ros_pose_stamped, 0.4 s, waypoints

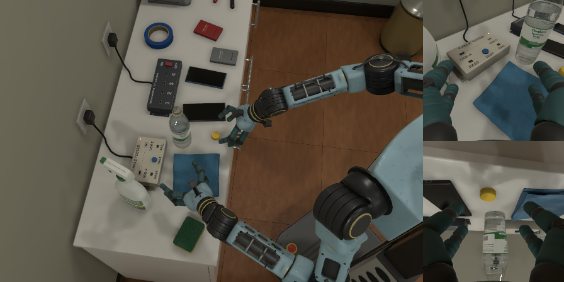R 519 203 72, 36 51 -78, -82 57 -1, 75, tips 18 -45 131, 19 46 131, -19 45 131, -19 -45 131. L 452 422 101, 91 3 -41, 4 -100 1, 102, tips 18 59 131, 19 -59 131, -19 -59 131, -19 59 131. Camera 22 589 1314, 36 -23 -90, -58 -81 -2
right_pose: {position: {x: 0.5192, y: 0.2028, z: 0.0715}, orientation: {x: -0.436, y: 0.836, z: 0.151, w: 0.296}}
right_gripper: {position: 0.0749}
right_thumb: {thumb_x: 0.0184, thumb_y: -0.0451, thumb_z: 0.1307}
right_index: {index_x: 0.0186, index_y: 0.0461, index_z: 0.1307}
right_middle: {middle_x: -0.0186, middle_y: 0.0451, middle_z: 0.1312}
right_ring: {ring_x: -0.0186, ring_y: -0.0454, ring_z: 0.1312}
left_pose: {position: {x: 0.4516, y: 0.4219, z: 0.1008}, orientation: {x: -0.840, y: -0.017, z: -0.542, w: 0.006}}
left_gripper: {position: 0.1021}
left_thumb: {thumb_x: 0.0185, thumb_y: 0.0589, thumb_z: 0.1310}
left_index: {index_x: 0.0186, index_y: -0.0594, index_z: 0.1314}
left_middle: {middle_x: -0.0186, middle_y: -0.0591, middle_z: 0.1312}
left_ring: {ring_x: -0.0186, ring_y: 0.0591, ring_z: 0.1312}

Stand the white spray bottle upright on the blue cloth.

right_pose: {position: {x: 0.4756, y: 0.1458, z: 0.1353}, orientation: {x: -0.437, y: 0.836, z: 0.152, w: 0.295}}
right_thumb: {thumb_x: 0.0183, thumb_y: -0.0451, thumb_z: 0.1305}
right_index: {index_x: 0.0186, index_y: 0.0463, index_z: 0.1307}
right_middle: {middle_x: -0.0186, middle_y: 0.0460, middle_z: 0.1310}
right_ring: {ring_x: -0.0186, ring_y: -0.0453, ring_z: 0.1313}
left_pose: {position: {x: 0.4179, y: 0.5188, z: 0.1043}, orientation: {x: -0.843, y: -0.122, z: -0.519, w: 0.073}}
left_gripper: {position: 0.1025}
left_thumb: {thumb_x: 0.0185, thumb_y: 0.0591, thumb_z: 0.1310}
left_index: {index_x: 0.0186, index_y: -0.0597, index_z: 0.1312}
left_middle: {middle_x: -0.0186, middle_y: -0.0595, middle_z: 0.1312}
left_ring: {ring_x: -0.0186, ring_y: 0.0590, ring_z: 0.1313}
